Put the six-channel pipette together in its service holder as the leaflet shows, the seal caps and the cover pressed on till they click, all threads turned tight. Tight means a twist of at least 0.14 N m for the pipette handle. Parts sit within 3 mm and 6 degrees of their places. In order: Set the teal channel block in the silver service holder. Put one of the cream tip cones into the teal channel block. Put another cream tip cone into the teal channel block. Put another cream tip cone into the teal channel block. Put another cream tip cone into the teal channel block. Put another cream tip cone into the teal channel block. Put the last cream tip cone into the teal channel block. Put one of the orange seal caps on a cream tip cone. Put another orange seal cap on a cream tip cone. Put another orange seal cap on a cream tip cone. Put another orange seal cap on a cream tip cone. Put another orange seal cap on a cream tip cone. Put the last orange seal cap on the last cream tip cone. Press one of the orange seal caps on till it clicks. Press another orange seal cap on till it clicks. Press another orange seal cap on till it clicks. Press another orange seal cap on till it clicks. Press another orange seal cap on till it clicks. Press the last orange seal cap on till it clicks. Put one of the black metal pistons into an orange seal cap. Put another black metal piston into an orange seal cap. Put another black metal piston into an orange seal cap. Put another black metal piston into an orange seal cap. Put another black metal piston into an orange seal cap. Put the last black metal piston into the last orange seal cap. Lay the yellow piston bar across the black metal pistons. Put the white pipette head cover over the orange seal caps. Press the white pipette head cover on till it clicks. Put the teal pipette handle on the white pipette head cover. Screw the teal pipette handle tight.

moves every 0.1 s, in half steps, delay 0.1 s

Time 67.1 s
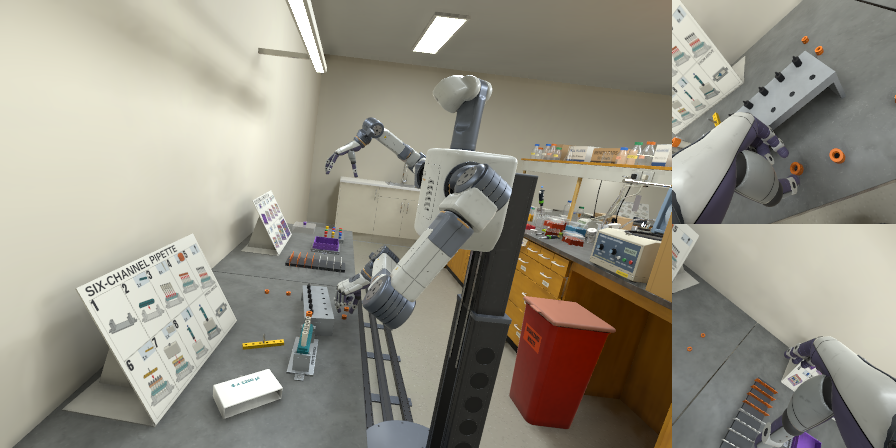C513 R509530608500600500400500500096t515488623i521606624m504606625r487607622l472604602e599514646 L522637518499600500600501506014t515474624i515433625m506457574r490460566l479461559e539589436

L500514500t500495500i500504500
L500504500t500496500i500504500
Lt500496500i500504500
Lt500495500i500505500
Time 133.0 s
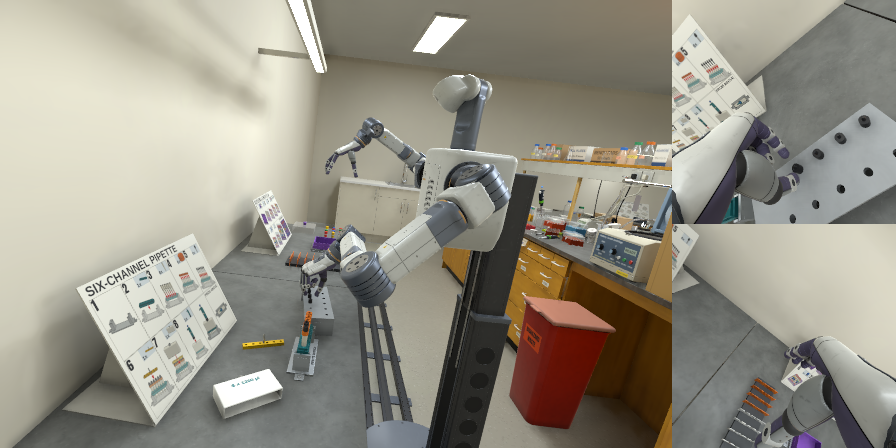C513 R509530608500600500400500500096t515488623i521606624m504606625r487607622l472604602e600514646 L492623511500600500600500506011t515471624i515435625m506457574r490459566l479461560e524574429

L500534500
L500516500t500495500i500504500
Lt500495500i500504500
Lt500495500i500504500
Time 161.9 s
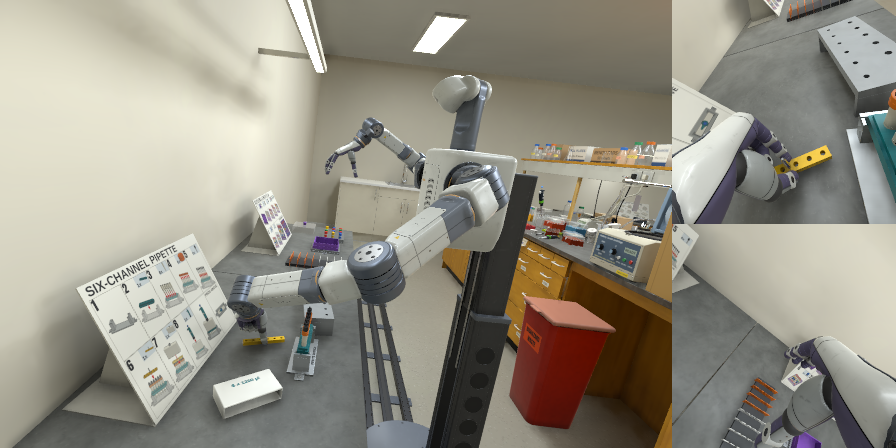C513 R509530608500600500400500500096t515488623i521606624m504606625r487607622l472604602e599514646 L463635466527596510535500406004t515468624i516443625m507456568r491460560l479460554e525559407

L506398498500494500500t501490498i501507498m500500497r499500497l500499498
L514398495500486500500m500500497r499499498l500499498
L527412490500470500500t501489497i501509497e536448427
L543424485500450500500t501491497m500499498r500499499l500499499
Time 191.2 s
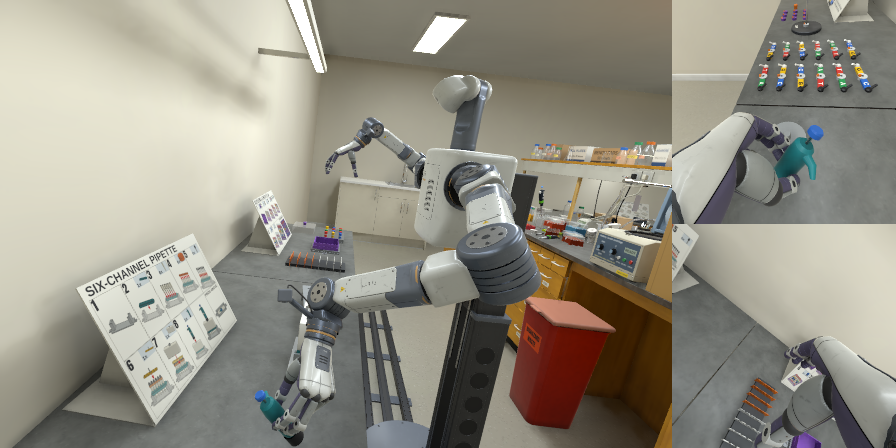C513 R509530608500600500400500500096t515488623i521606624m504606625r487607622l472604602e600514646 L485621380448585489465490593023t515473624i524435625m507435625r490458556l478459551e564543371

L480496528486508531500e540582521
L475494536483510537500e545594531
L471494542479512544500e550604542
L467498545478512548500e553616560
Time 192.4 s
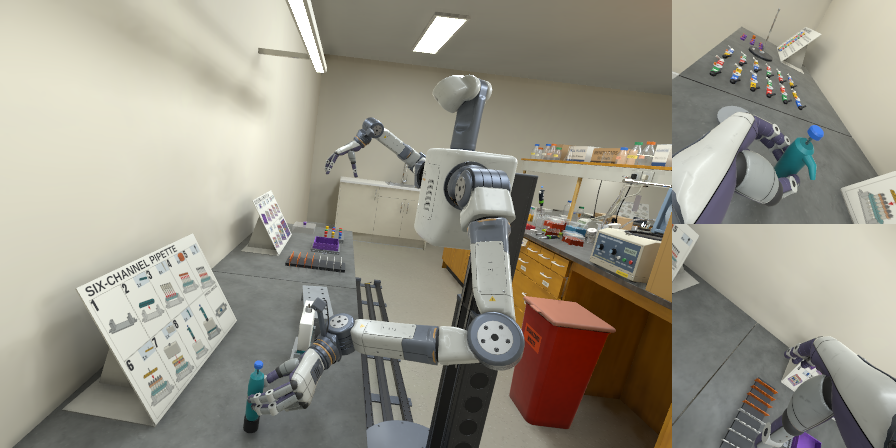C513 R509530608500600500400500500096t515488623i521606624m504606625r487607622l472604602e600514646 L473625394411542484482500598023t515473624i524435625m507435625r490457556l478459551e584585397

hold
L500500502
hold
hold
L500498502502500496500
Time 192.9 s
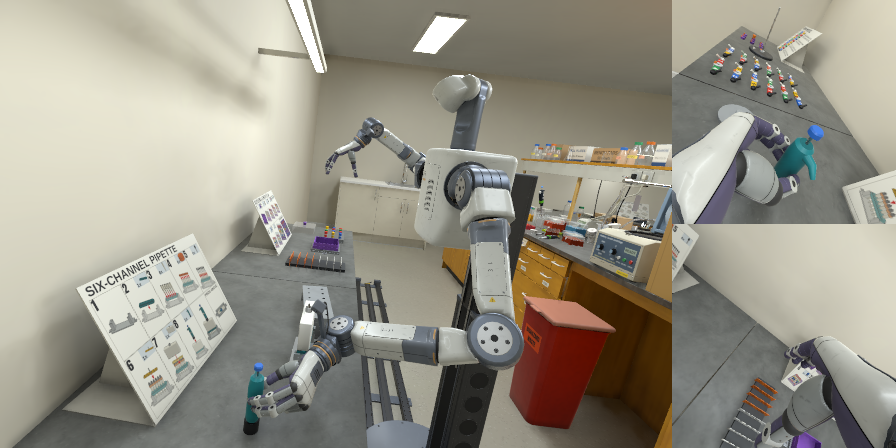C513 R509530608500600500400500500096t515488623i521606624m504606625r487607622l472604602e600514646 L473626394411542484482500598023t515473624i524435625m507435625r490457556l478459551e584586398

L498496502503500492500e502504506
L498494502505500488500
L498496504505500490500e505510512
L498500502504500494500
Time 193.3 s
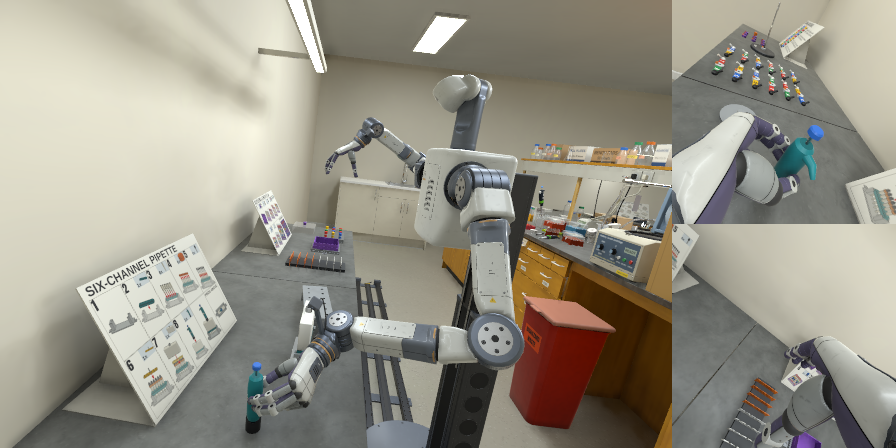C513 R509530608500600500400500500096t515488623i521606624m504606625r487607622l472604602e600514646 L473626395414548485482498598023t515473624i524435625m507435625r490457556l478459551e585587398

L500508502e507514517
Lt503478493i498512496e505510514
L502504500
hold
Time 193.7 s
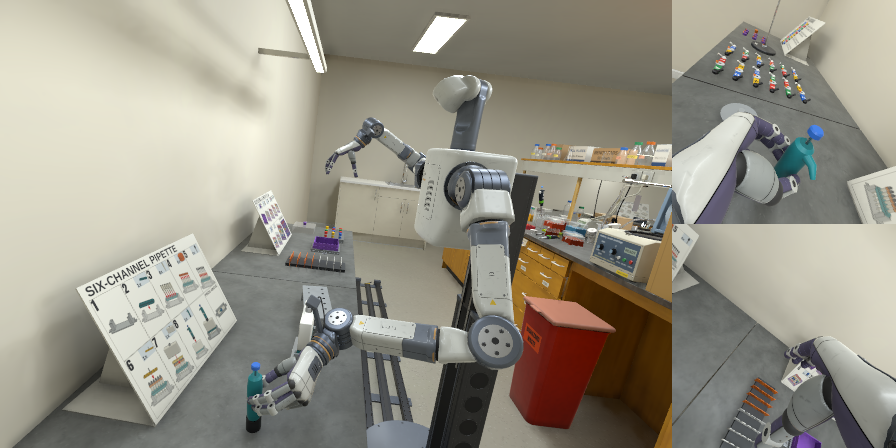C513 R509530608500600500400500500096t515488623i521606624m504606625r487607622l472604602e600514646 L473626395414549486482498598023t516473624i524435625m507435625r490457556l478459551e586589401

hold
Lt502483496i498509498m499509497e504504506
L502502500t501494499i499503499m500503499e507508511
Lt500501500i500499500m500499500e509510515
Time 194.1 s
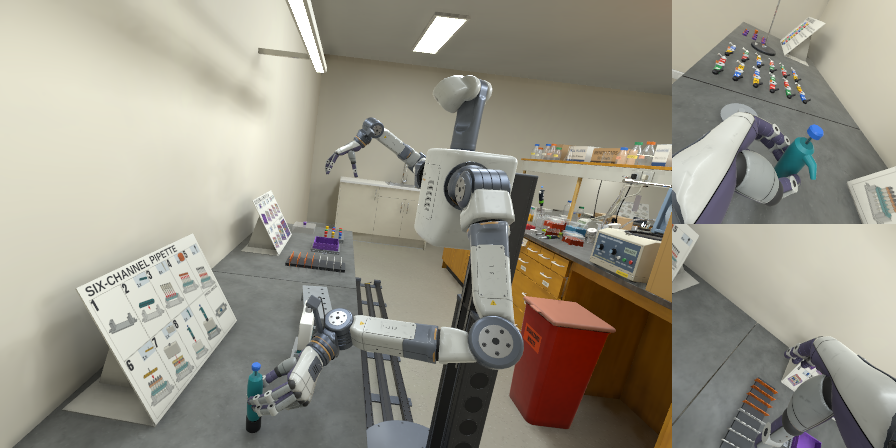C513 R509530608500600500400500500096t515488623i521606624m504606625r487607622l472604602e600514646 L473626395414549485482498598023t516473625i524435625m507435625r490457556l478459551e586589401

L506500502t500503500i500497500m500497500e513510517
L529486506t500504500i500495500m500495500e538512523
L551472510t499510500i500489500m500489500r500502503l500501502e562512527
L557466507t499507500i500492500m500492500r500503504l500502505e566510527
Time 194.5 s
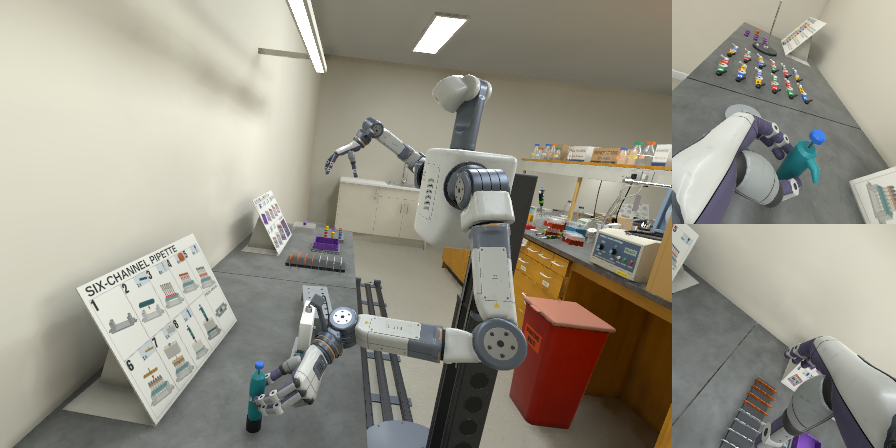C513 R508530608500600500400500500096t515488623i521606624m504606625r487607622l472604602e600514646 L477625396414550486482498598032t516478625i524431625m507430625r490457556l478459551e590591405

L547472506t499504500r500502506l500501504e551502516
L526484504e527498506
Ll501500502e508498501
Lt500499500m499500500r500500502
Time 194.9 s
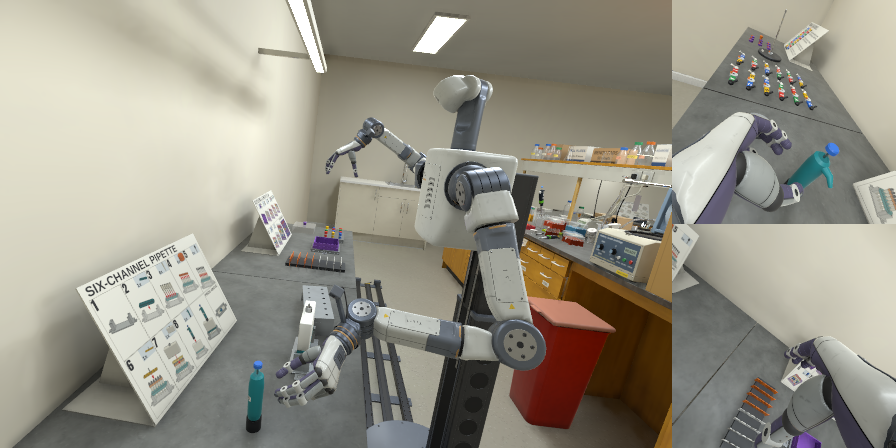C513 R509530608500600500400500500096t515488623i521606624m504606625r487607622l472604602e600514646 L485620397414550486482498598045t515484625i524424625m507424625r490460562l478460556e600592408

Lr500500502l500500502
Lr500500502l500500502
L500494500498502498500t500498500i500501500m500501500r500500502l500501502
L498474500498506496500t500492499i500504500m500504499r500500501
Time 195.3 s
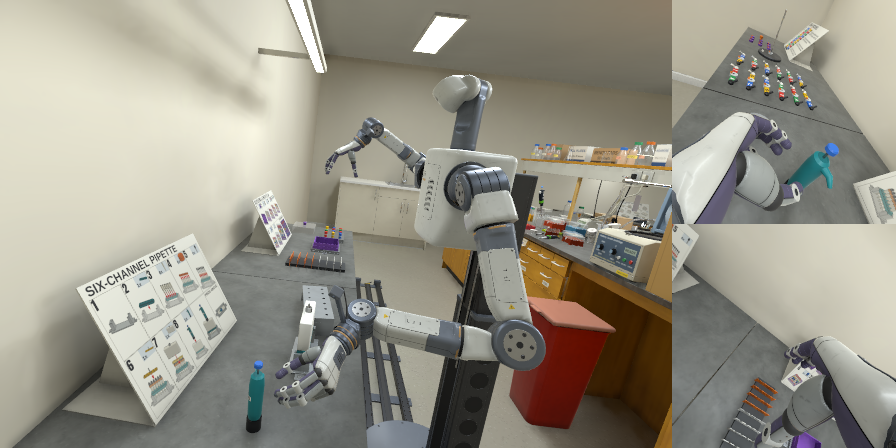C513 R509530608500600500400500500096t515488623i521606624m504606625r487607622l472604602e600514646 L485620397414550485482498598044t515483625i524424625m506424626r490460565l478460558e601592409

L496454498494512494500t500497500i500501500m500501500r500500501
L492442495487526487500t501490498i500505499m500505499r500500499l501500499
L487442493478542478500t500502500i500501500m500501500r500500501l501500500e499434410
L485450493474552474500i500499500e493410392
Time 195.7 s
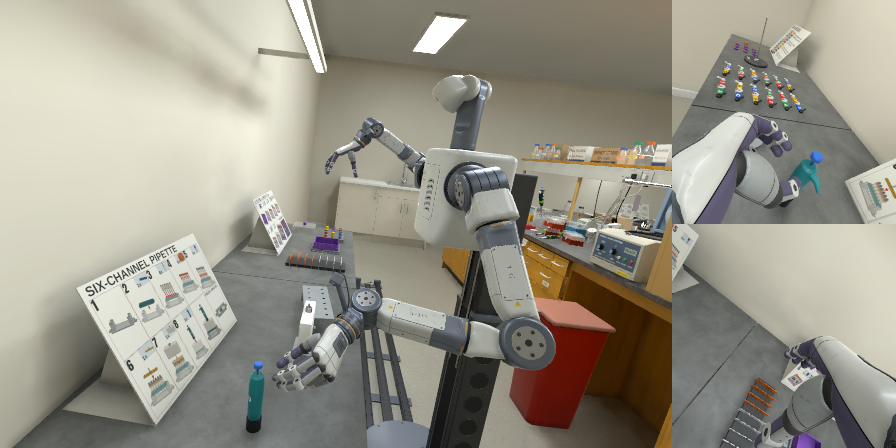C513 R509530608500600500400500500096t515488623i521606624m504606625r487607622l472604602e600514646 L484611397417555493495505600031t516475624i524428625m506428625r490460565l479461559e601588403

L483464493474554472500r500500501e488400397
L481476493474554470500i500499500e480394405
L480480496474554472500e471386414
L482486495472554472500e464380425
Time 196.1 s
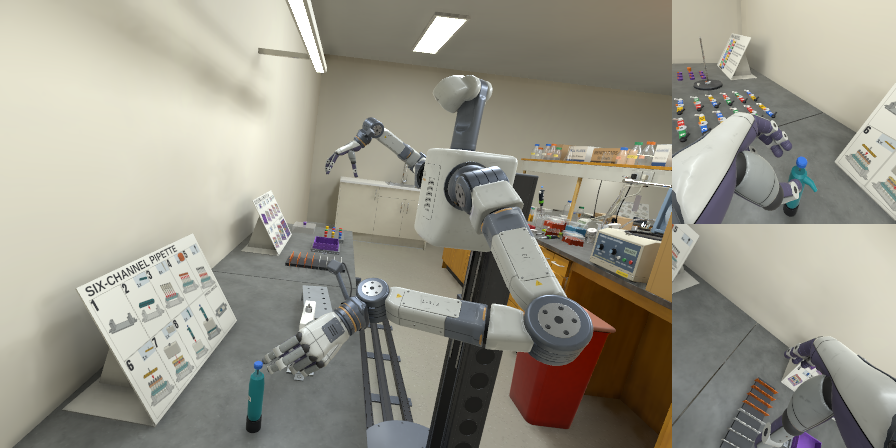C513 R509530608500600500400500500096t515488623i521606624m504606625r487607622l472604602e600514646 L481605396430571510534520592037t515479624i524426625m506427625r490460566l479461559e599569382

L482488495472554472500e457376435
L482490497474554472500
L480492498474554472500
L480496498474554470500
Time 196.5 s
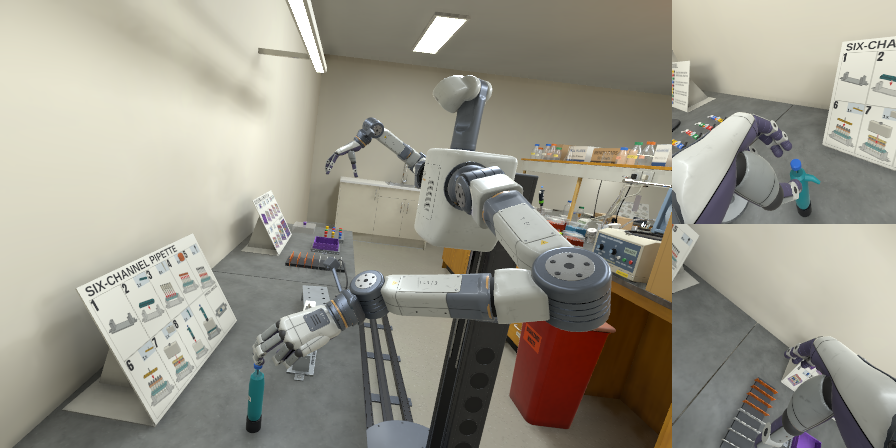C513 R509530608500600500400500500096t515488623i521606624m504606625r487607622l472604602e600514646 L478603396451585518570526567038t515480624i524427625m506427625r490460566l479461559e590545369

L480496496474552470500
L482496497474552472500
L482498499474552474500
L482502499474552474500
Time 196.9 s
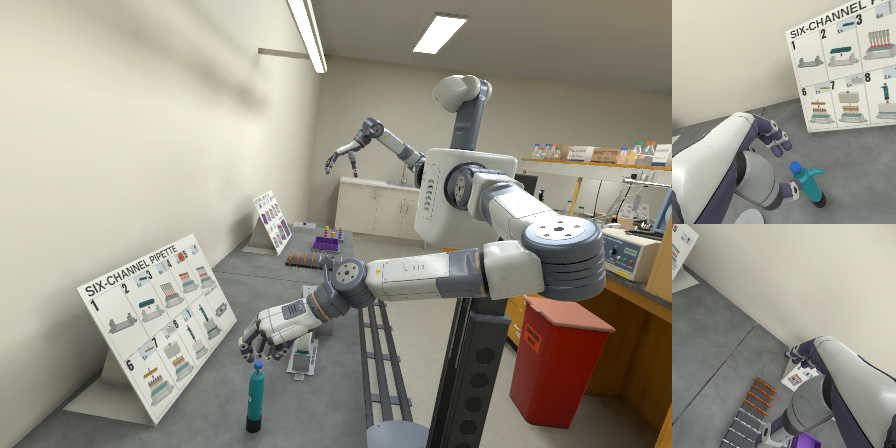C513 R509530608500600500400500500096t515488623i521606624m504606625r487607622l472604602e600514646 L475603395476596515593518532038t515480624i524427625m506427625r490460566l479461559e582533366

L482508501474552474500
L484516503478546476500
L488524505482538481500
L494530502489522489500
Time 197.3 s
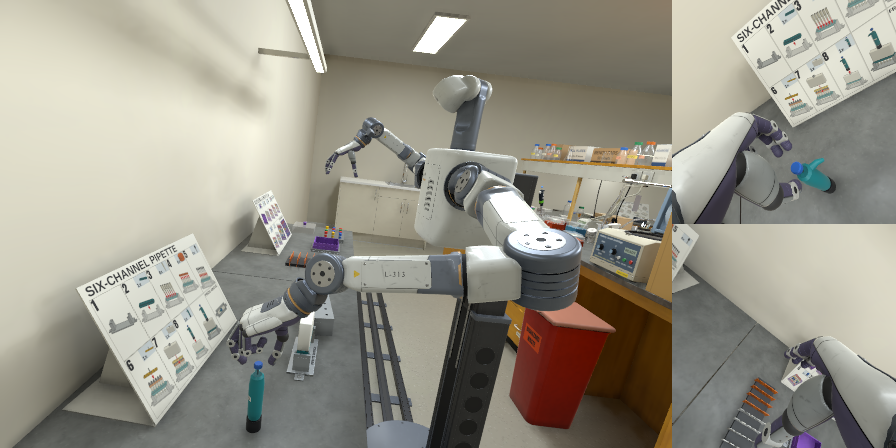C513 R509530608500600500400500500096t515488623i521606624m504606625r487607622l472604602e599514646 L472605395496600503600504498038t515480624i524427625m506427625r490460566l479461559e576538367

L498532502
L500524500498502498500
hold
hold
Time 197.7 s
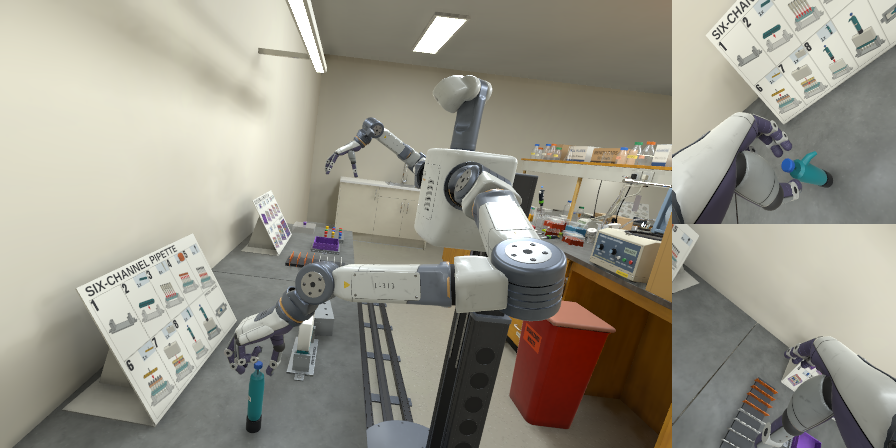C513 R509530608500600500400500500096t515488623i521606624m504606625r487607622l472604602e599514646 L472610395500600500600500491038t515480624i524427625m506427625r490460566l479461559e573543369

hold
L504516502
L506532506
L504548506
L500550502t500495500i500505500m500504500
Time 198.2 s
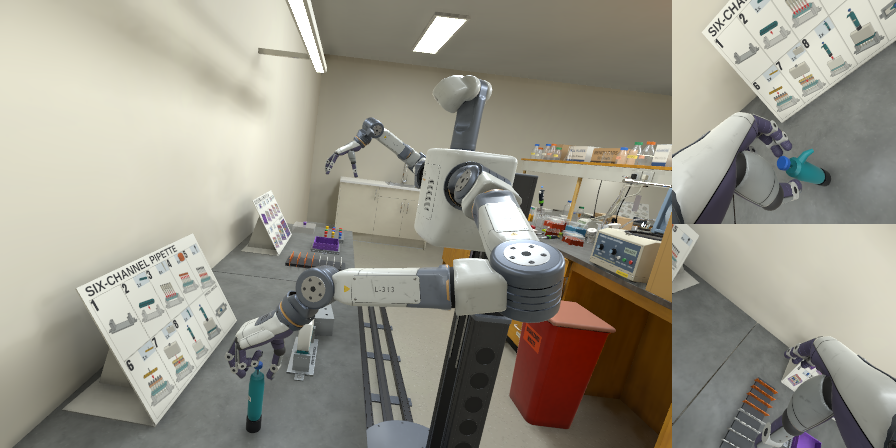C513 R509530608500600500400500500096t515488623i521606624m504606625r487607622l472604602e600514646 L472613395500600500600500491038t515480624i524427625m506427625r490460566l479461559e573544370

L500538500
L500518500t500495500i500505500m500504500
Lt500496500i500505500m500504500
Lt500496500i500505500m500504500
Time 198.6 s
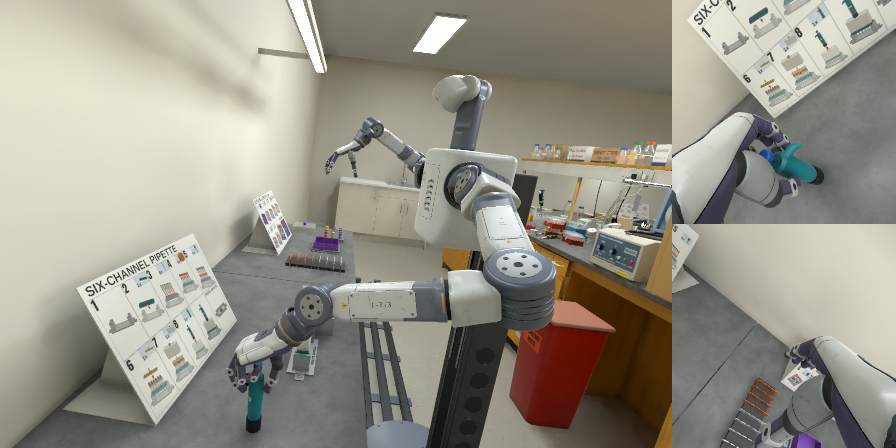C513 R509530608500600500400500500096t515488623i521606624m504606625r487607622l472604602e600514646 L472621396500600500600500491029t515475624i524432625m506431625r490460566l479461559e572548371

Lt500496500i500505500m500504500
Lt500499500i500501500m501500500
Lt501493498i499503499m500502499r500500499
Lt501486496i499506498m500505498r500500497l500500498
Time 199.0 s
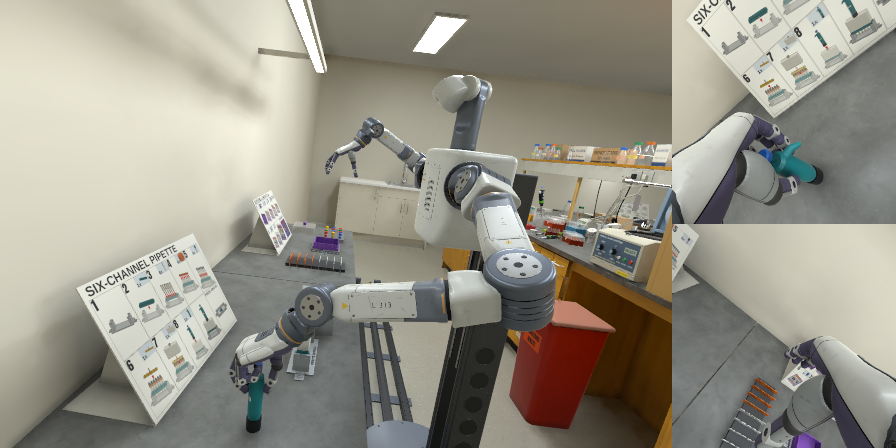C513 R509530608500600500400500500096t515488623i521606624m504606625r487607622l472604602e600514646 L472621396500600500600500491024t515474625i524435626m506434625r490460566l479461559e572548371

Lt502482494i499508497m499508497l501500497
L500492500t501484495i499509497r500500497
L500478500t501484495i498510497m500509497r500500497l501499497
L500458500r500500497
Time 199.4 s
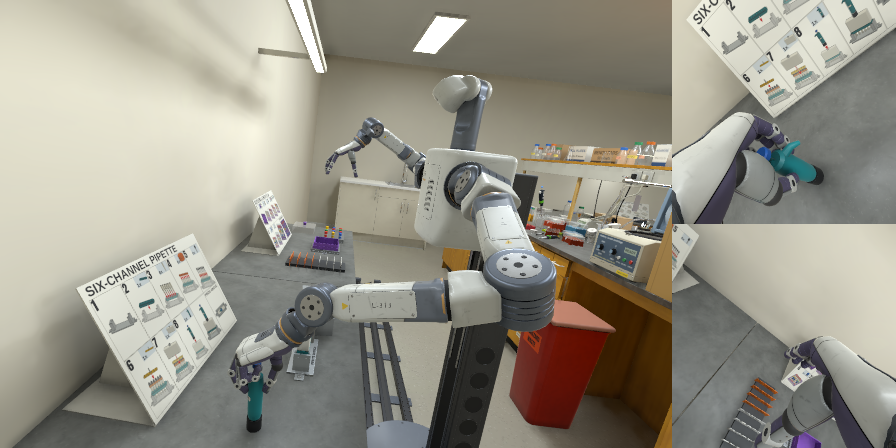C513 R509530608500600500400500500096t515488623i521606624m504606625r487607622l472604602e600514646 L472621396500600500600500491022t515471624i524435625m506434625r490460563l479461557e572548371

L500440500m500508497r500500497l500500498
L503426508r500500497l500500498
L508418523502498500500
L514420545
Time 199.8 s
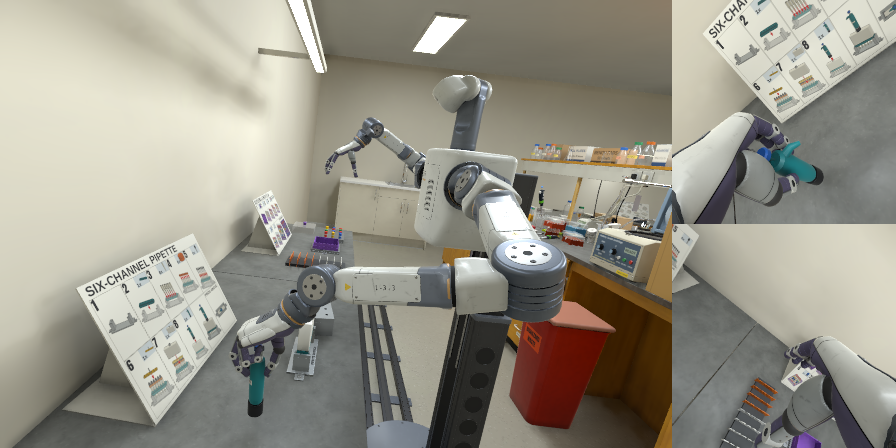C513 R509530608500600500400500500096t515488623i521606624m504606625r487607622l472604602e600514646 L473610396500600500600500491022t515471624i524435625m506435625r490460559l479461554e573543369

L522428569t502484496r500499498l500499499
L527440586
L532450596500498500500
L532456600t502483495i499509498r499499499l500499499
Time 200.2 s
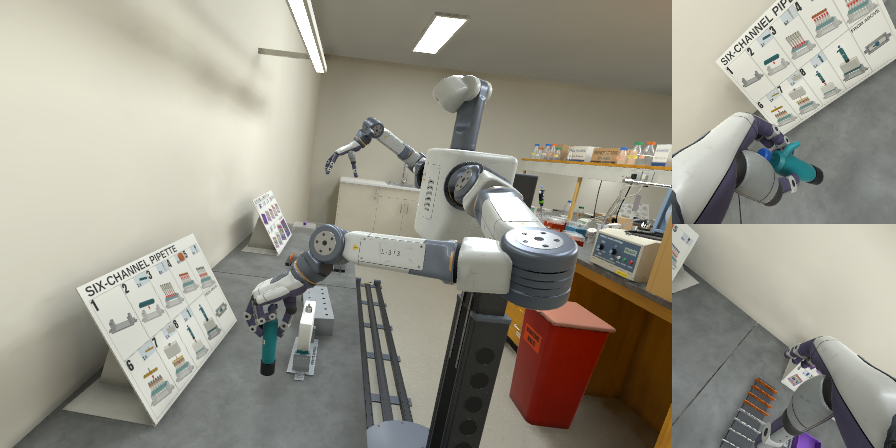C513 R509530608500600500400500500096t515488623i521606624m504606625r487607622l472604602e600514646 L476595408500600500600500492022t515472624i524435625m506435625r490459557l479460552e574538368

L532458602500498500500
L532458604
L532458604500498500500r500498499
L532458604
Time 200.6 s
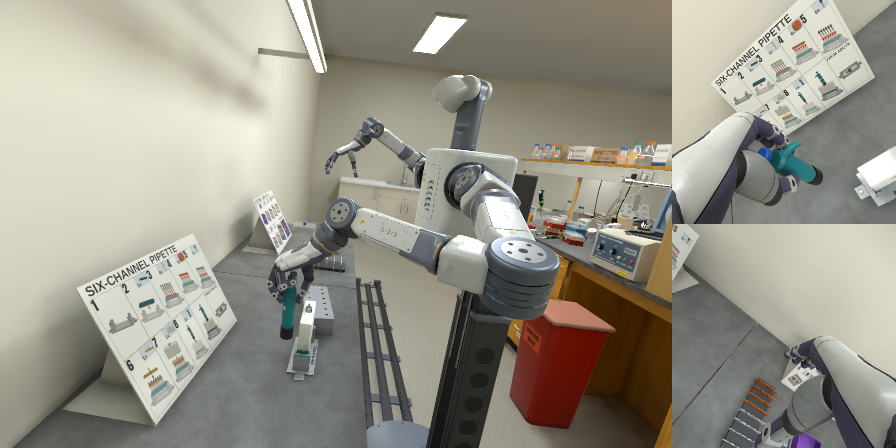C513 R509530608500600500400500500096t515488623i521606624m504606625r487607622l472604602e599514646 L483586429499600500600501494022t515472624i524435626m506435625r490458556l478459551e569545370

L534460602
L532464598500498498500
L527476586
L521494565
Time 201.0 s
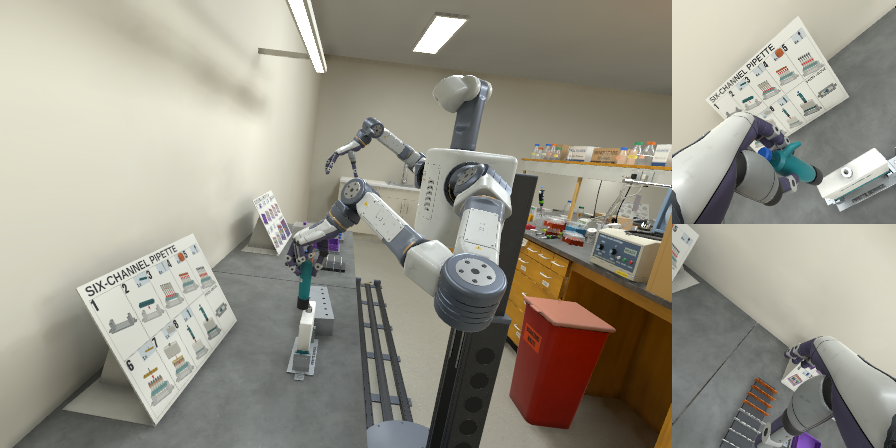C513 R509530608500600500400500500096t515488623i521606624m504606625r487607622l472604602e599514646 L490578450499600500600501495022t515472624i524435626m506435625r490457556l478459551e555556380

L513518537500500500500
L507526515
L502518504
hold
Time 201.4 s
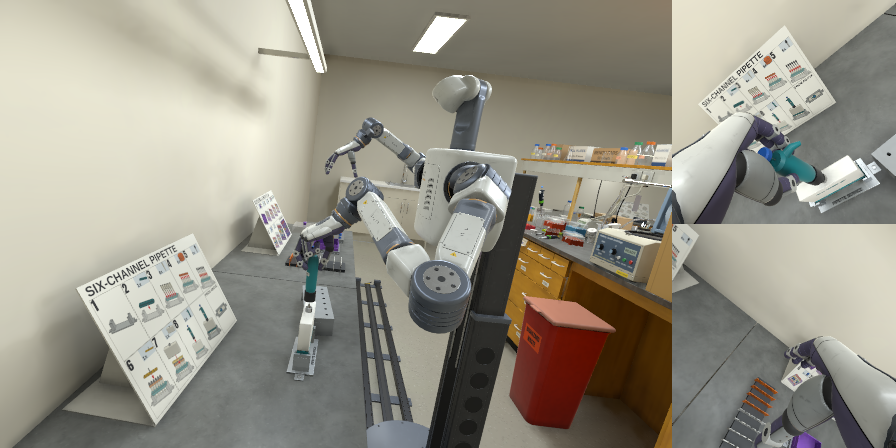C513 R509530608500600500400500500096t515488623i521606624m504606625r487607622l472604602e599514646 L492580459500600500600500496022t515472624i524435626m506435625r490457556l478459551e549562386

hold
hold
L502504500502502502500e509492489
L502510500504506504500
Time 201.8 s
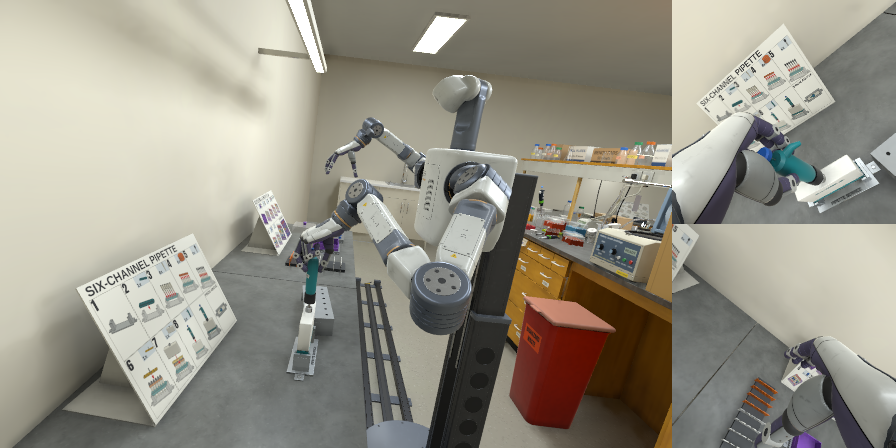C513 R509530608500600500400500500096t515488623i521606624m504606625r487607622l472604602e600514646 L492580459500600500600500496022t515472624i524435626m506435625r490457556l478459551e549562386

L502516500
L502520498
L500524500
L500522500
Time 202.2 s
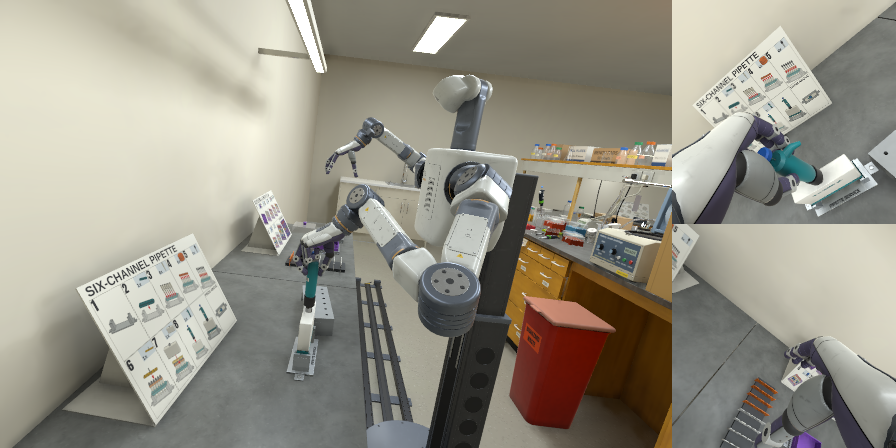C513 R509530608500600500400500500096t515488623i521606624m504606625r487607622l472604602e600514646 L493583459498600502600502493022t515472624i524435626m506435625r490457556l478459551e552561384

L500514500
hold
hold
L498502500500544500500
